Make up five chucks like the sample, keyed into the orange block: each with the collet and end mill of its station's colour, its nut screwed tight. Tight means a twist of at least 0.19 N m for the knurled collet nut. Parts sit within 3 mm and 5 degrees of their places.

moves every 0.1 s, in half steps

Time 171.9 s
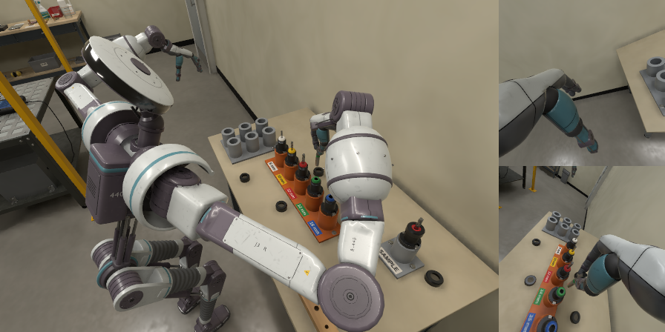C543 R545650428499600502481498598000t521543653i524571655m509555579e534641301 L401647605500600500425500434119t522514652i530370654m506370654e285623536

R502518500
R502538500
R502554500500498498500
R500558502
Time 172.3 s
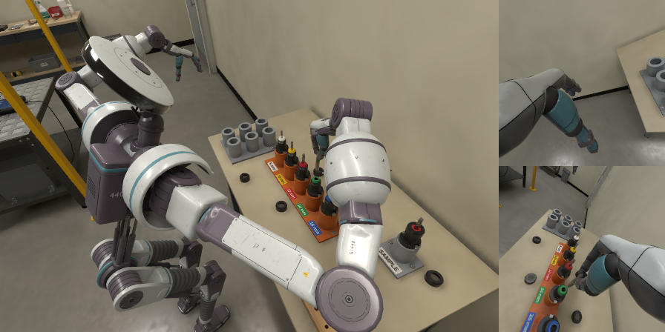C543 R545657428500600502480498598000t521543653i524571655m509555579e532641299 L401647605500600500425500434119t522514652i530370654m506370654e285623536

R500552500
R500540500
R500528500
R500520500
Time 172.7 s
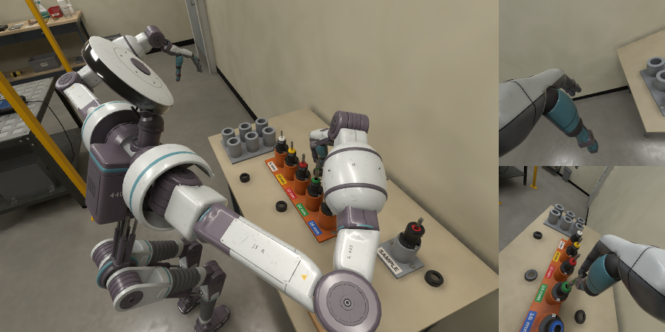C543 R546666428500600502480498598000t521543653i524571655m509555579e531641296 L401647605500600500425500434119t522514652i530370654m506370654e285623536

R500514500
R498510500t503513497m500501499
R498508500
R500506500
